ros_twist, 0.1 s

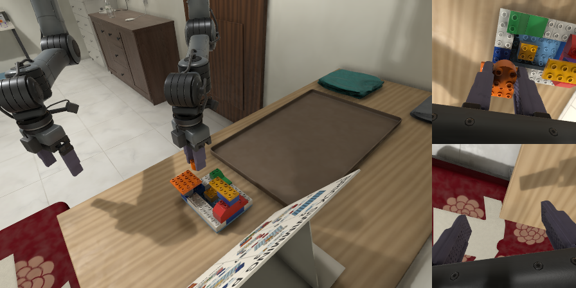R 483 -180 139, 0 -1 -100, 50 87 -1, 94. L 511 174 119, -1 1 -100, 82 57 0, 30. Base. Camera 1018 210 560, -79 3 -61, 10 99 -7

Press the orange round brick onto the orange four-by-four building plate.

right_twist: {linear: {x: 0.000, y: 0.000, z: 0.000}, angular: {x: 0.00, y: 0.00, z: 0.00}}
right_gripper: {position: 0.094}
left_twist: {linear: {x: 0.045, y: -0.068, z: 0.009}, angular: {x: 0.00, y: 0.00, z: 0.00}}
left_gripper: {position: 0.020}
cmd_vel: {linear: {x: 0.000, y: 0.000}, angular: {z: 0.00}}
